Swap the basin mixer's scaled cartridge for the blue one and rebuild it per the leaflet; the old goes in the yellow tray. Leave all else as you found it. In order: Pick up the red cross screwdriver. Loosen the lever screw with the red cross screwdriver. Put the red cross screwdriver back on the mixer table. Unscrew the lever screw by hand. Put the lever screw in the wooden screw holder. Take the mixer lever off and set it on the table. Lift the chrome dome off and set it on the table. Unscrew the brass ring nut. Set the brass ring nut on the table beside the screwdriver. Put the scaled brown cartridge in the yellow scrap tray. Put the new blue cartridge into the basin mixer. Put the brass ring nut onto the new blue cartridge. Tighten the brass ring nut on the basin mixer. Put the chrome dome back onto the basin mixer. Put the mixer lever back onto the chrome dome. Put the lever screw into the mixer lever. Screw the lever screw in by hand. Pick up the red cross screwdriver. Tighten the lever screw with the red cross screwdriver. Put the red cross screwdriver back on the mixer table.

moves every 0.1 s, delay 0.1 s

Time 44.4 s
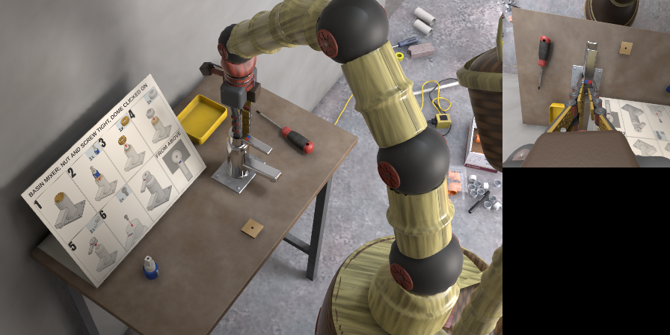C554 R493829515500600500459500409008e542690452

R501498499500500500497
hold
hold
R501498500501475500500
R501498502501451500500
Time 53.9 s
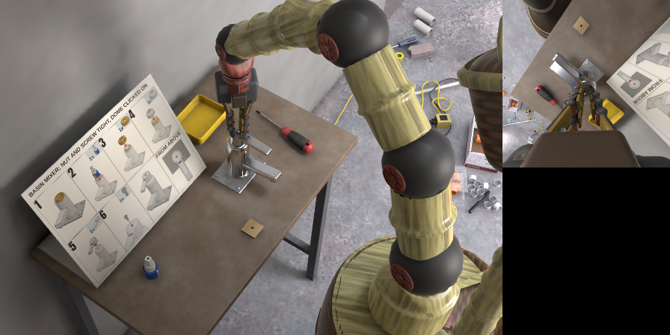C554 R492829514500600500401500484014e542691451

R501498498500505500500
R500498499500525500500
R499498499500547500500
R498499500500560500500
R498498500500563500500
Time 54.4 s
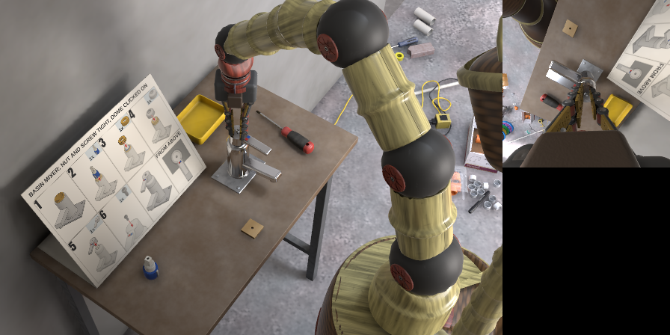C554 R492829514500600500401500516014e541691451

R499498500500564500500
R499498500500564500500
R500499501500564500500
R500498502500564500500
R501499502500564500500
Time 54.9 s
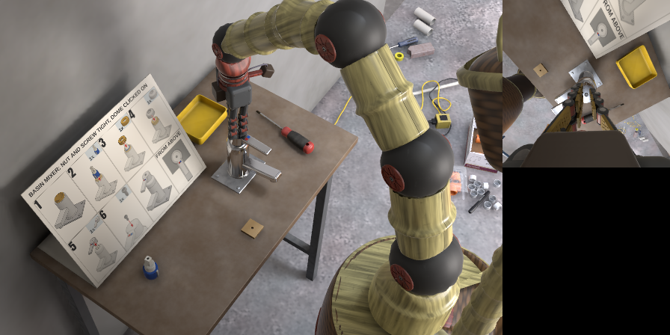C554 R491829515500600500470500595014e541692451

R502498502500563501500
R502498501500563501500
R503498501500564500500
R503498500500564500500
R503499500500563500500
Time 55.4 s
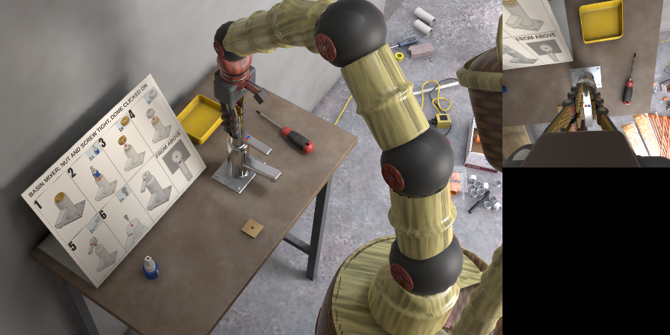C554 R491829516500600500571500570014e541692452

R503498499500563500500
R504498499500564500500
R504498498500564500500
R504498497500564500500
R503498497500563500500
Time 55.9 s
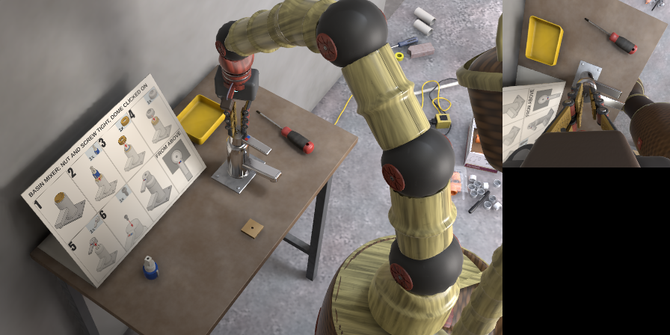C554 R493829517500600500595500468014e542692452

R502498497500563500500
R502498497500564501500
R501498496500564501493
R501498496500564500500
R501499496500559500500
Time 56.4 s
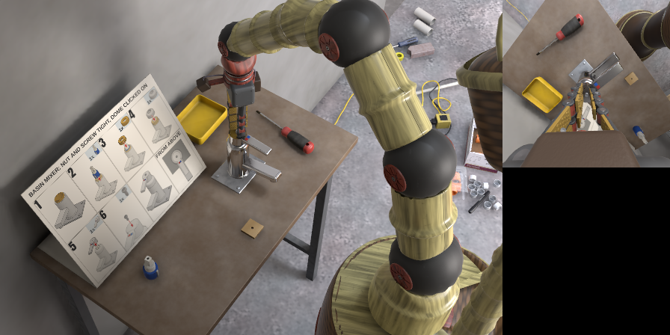C554 R493829516499600500515500401014e543692451

R500499497500539500500
R500498497500517500500
R501498498
R501498499
hold
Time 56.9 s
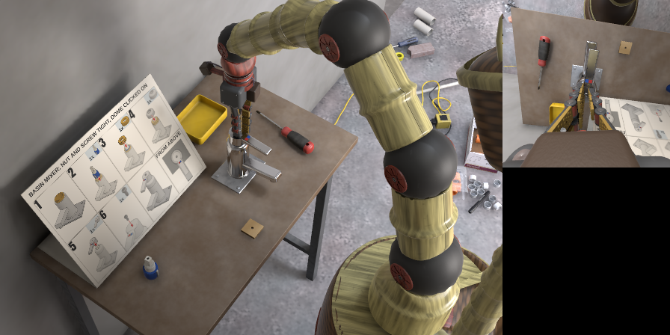C554 R493829515500600500459500409008e542692451

R501498499501499500497
hold
R501498499500500500500
hold
hold
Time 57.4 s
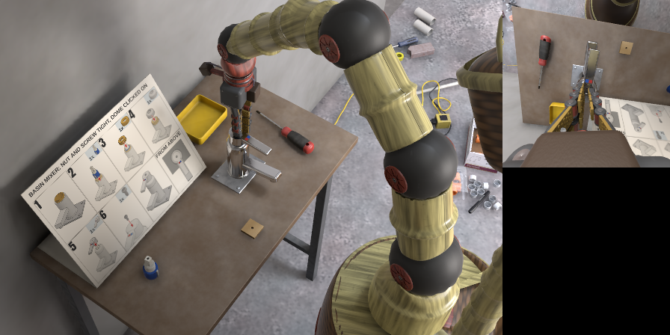C554 R493829515500600500459500409008e542692451

R501498500501475500500
R501498501501451500500
R501498502500437500500
R501498502500436500500
R500498502500435500500
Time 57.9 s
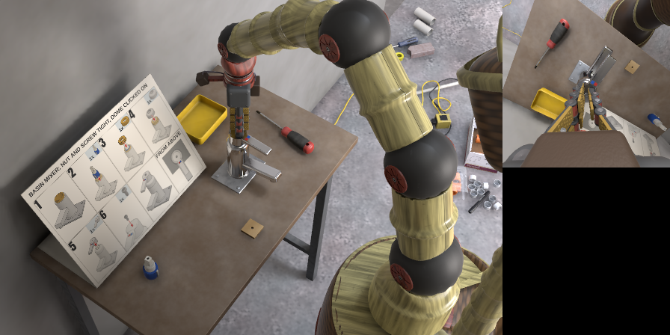C554 R493829516500600500511500401008e542692451

R499497502501435500500
R499497501501436500500
R498497501501436500500
R498497500501436500500
R498497500500436500500
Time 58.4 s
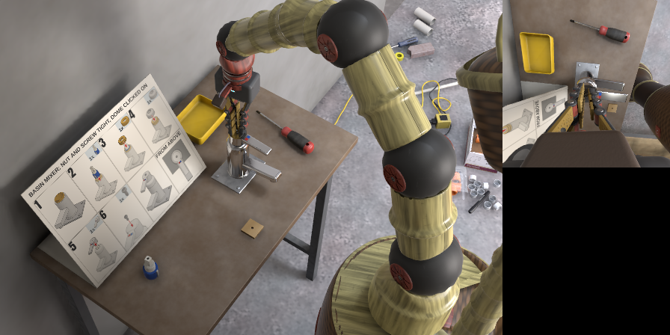C554 R492829517500600500594500466008e542693452

R498497499500436500500
R498497498500436500500
R498497498501435501500
R498497497501435501500
R499497497501436500500
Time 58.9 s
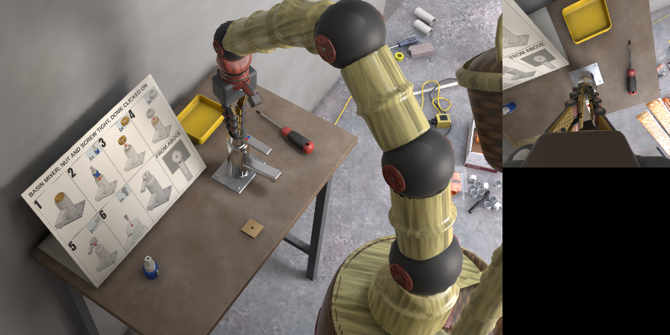C554 R491829516500600500572500569008e541693452

R499497496500436500500
R500497496500436500500
R501497496500436500500
R502497496501436500500
R502497496501436500500
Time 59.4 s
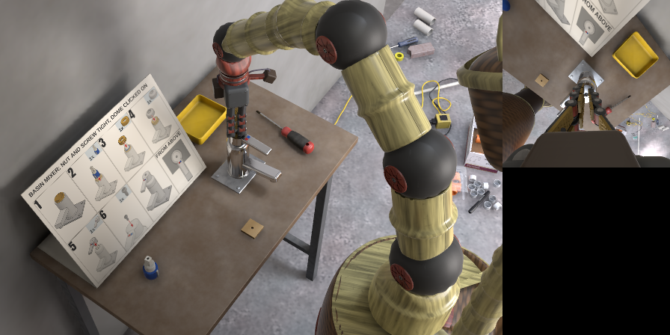C554 R491829515500600500470500595008e541693451

R503496497500436500500
R503496497500435500500
R503496498500435500500
R503496498501440500500
R503496499501461500500
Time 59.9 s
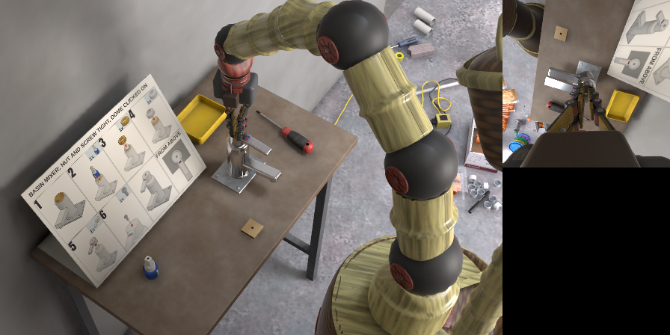C554 R492829514500600500401500515008e542692450

R502496499500483500500
hold
hold
hold
R501496499501500500506
hold
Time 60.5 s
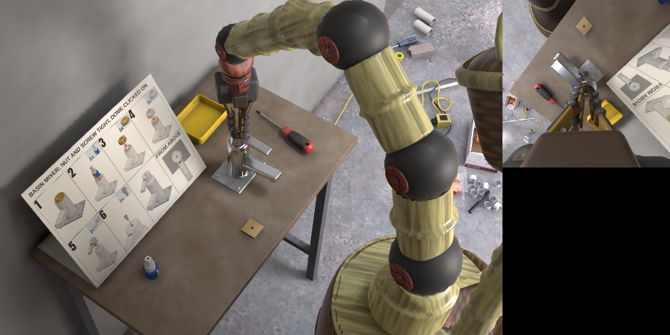C554 R492829514500600500402500480008e542692450

hold
hold
R501499498
hold
R500500498500513500500
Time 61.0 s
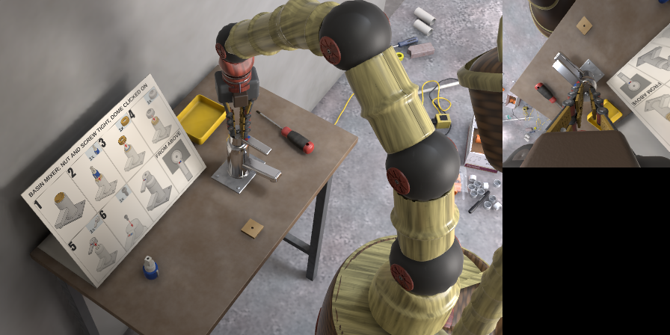C554 R492828514500600500402500480014e542692450

R499499498500536500500
R498499499500554500500
R498498499500561501500
R498499500500562501500
R499498501500562500500
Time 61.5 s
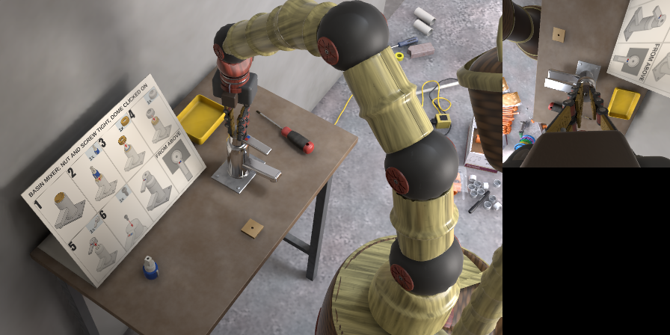C554 R491828514500600500414500551014e542692450

R499499501500562500500
R499498501500562500500
R500498501500562500500
R501498502500562500500
R502499502500562500500
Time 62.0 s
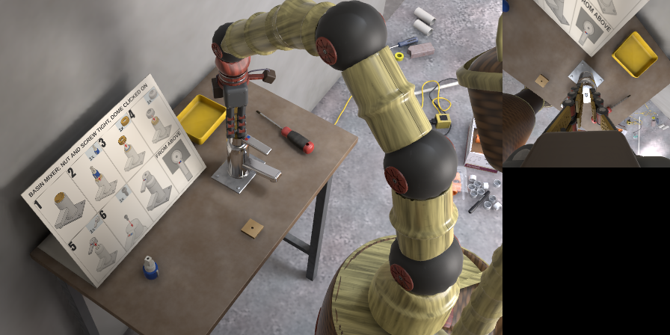C554 R490829515500600500492500600014e541693451

R502499502500562501500
R503498501500562501500
R503498500500562500500
R503498500500562500500
R503499500500562500500
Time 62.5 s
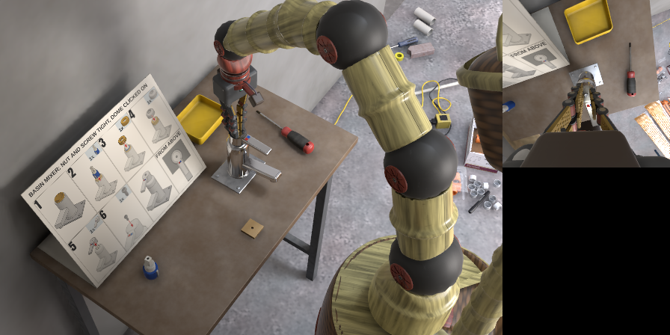C554 R491829517500600500584500554014e542693451

R504499499500562500500
R504499498500562500500
R504498497500562500500
R503498497500562500500
R503498497500562500493
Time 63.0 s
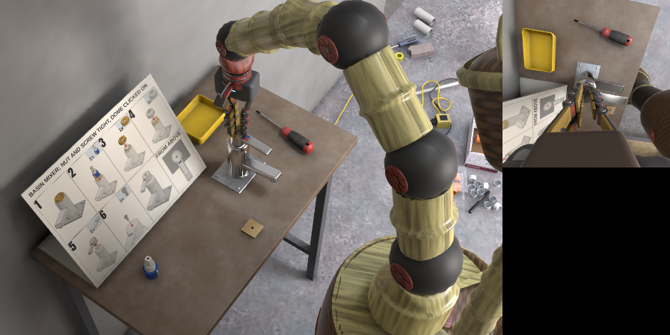C554 R493829517500600500588500452014e542693451

R502498496500562500500
R502498497500549501500
R501498497501526500500
hold
hold
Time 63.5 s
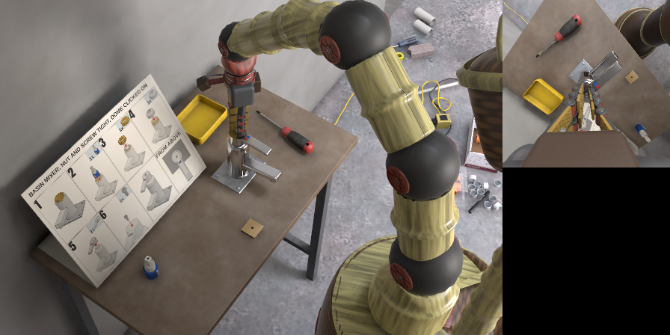C554 R493829516500600500520500402009e543693451

hold
R501498499500500501497
hold
hold
R500498500500476500500
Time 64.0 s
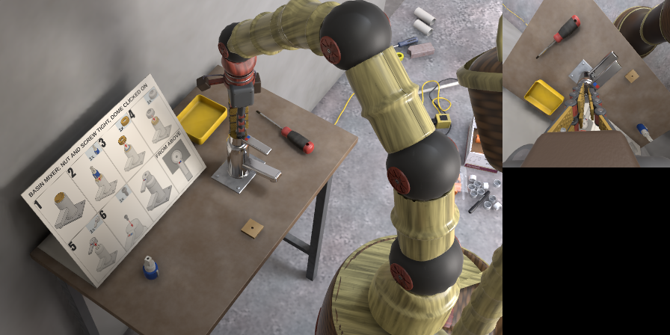C554 R493829516500600500519500402008e543693450

R499498501500452500500
R499498502500439500500
R498498501500438500500
R498498501501438500500
R498498500501438500500
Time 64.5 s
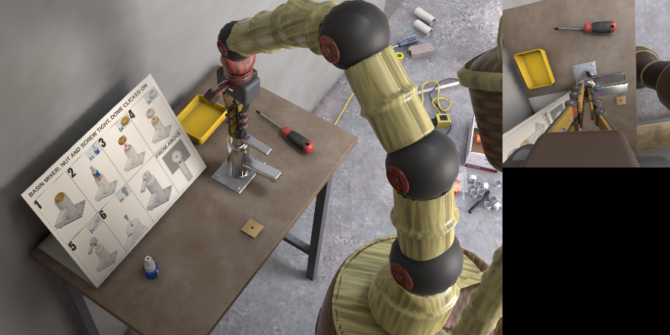C554 R493829517500600500580500440008e542693451

R498498499501438500500
R498498499500438500500
R498497498500438500500
R498497497500438500500
R498497497500438500500
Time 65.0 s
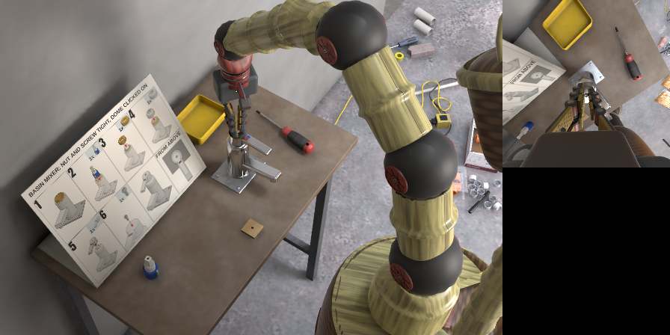C554 R491829517500600500591500542008e542694451

R499497496500438500500
R499498496500438500500
R500498496500438500500
R501498496500438500500
R502498496501438500500
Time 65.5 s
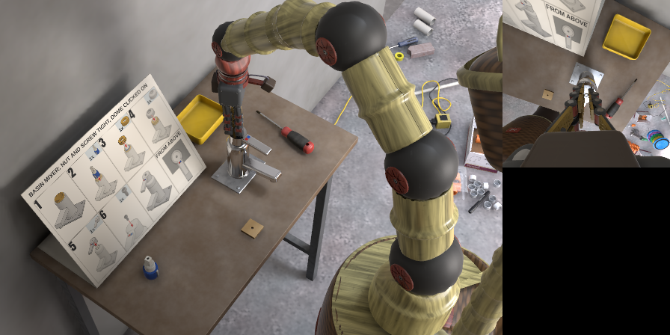C554 R490829516500600500507500600008e541693451

R502498496501438500500
R503498496500438500500
R503498497500438500500
R504499497500439500500
R504498498500439500500
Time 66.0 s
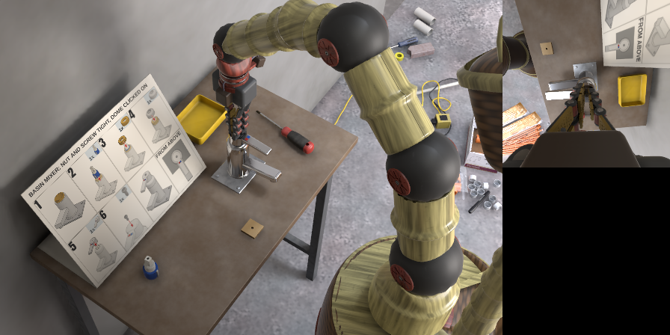C554 R491828514500600500416500554008e542693450

R504498498500442500500
R502498499500461500500
hold
hold
hold
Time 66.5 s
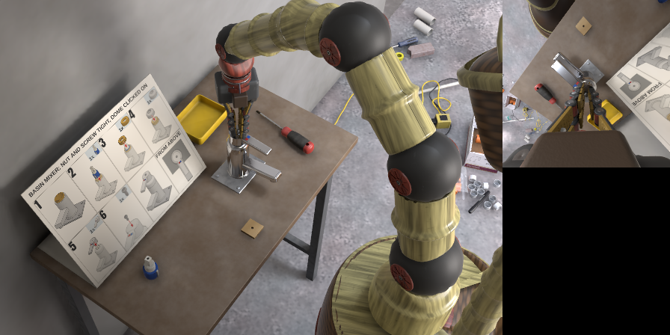C554 R492828514500600500402500480008e542692450

R501492499
R501485497
R503480489500501500500
R504481478500503500500
R507487462500510500500
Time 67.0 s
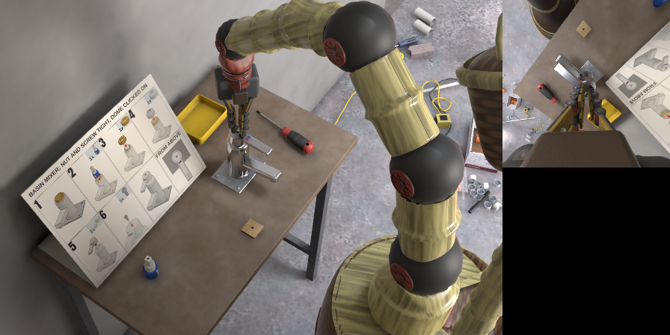C554 R493823512500600500402500481008e544690447

R509495450500516500500
R510505442500522500500
R510512443500525500500
R510523447499526500500
R509532453499526500500
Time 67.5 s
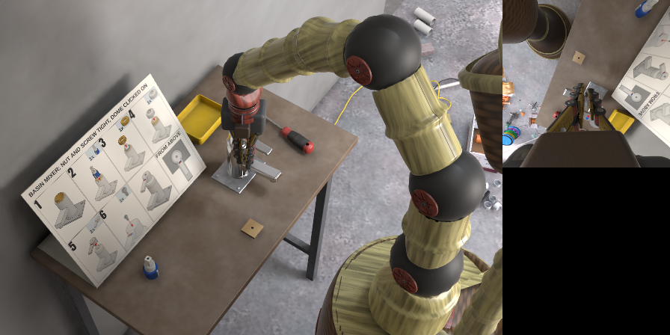C554 R497825487500600501401500514008e550683433

R507543461499527500500
R505548470499526500500
R505552479499525500500
R504552486500522501500
R503546492500515501500
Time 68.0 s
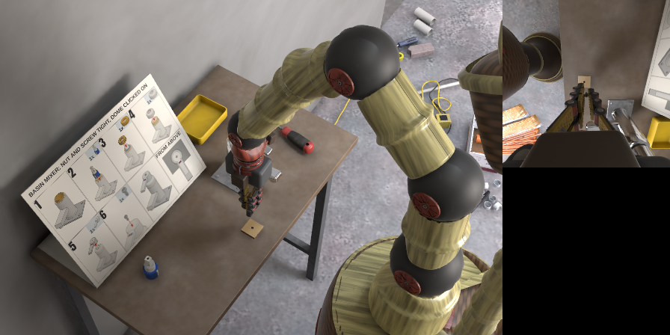C554 R500848471501600500417501556008e543689433

R502536496500508501500
R501523498
R501513499500501501500
R501505499
R501501499
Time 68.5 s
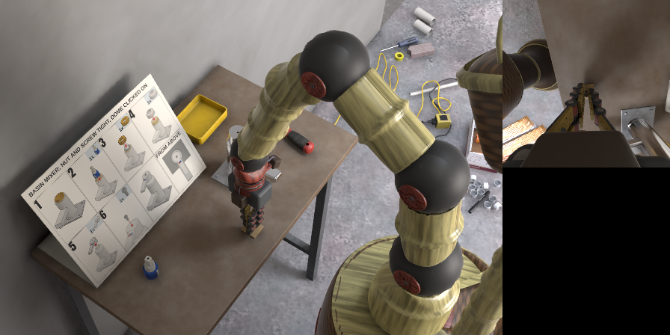C554 R500863470500600500423500564007e535698440

hold
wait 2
R501501501
R501504501
R502506501
R501504500
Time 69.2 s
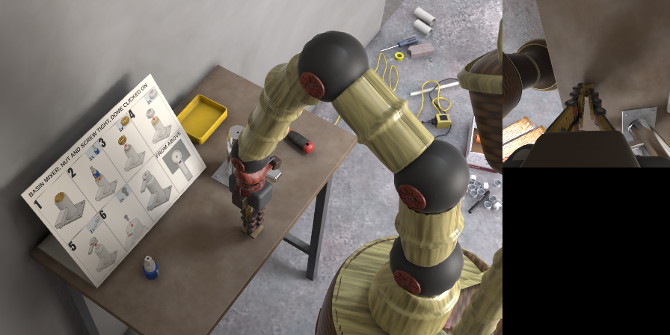C554 R500864470500600500423500564007e534700441

R501502500
hold
hold
hold
R501500499
R500502499
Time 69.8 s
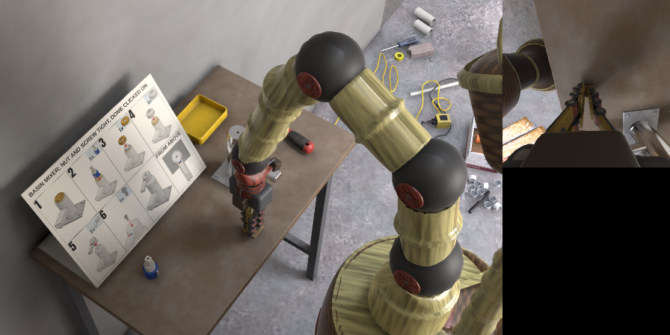C554 R500866470500600500423500564007e533701442

R500503499
R501503499
hold
Re490501506
hold
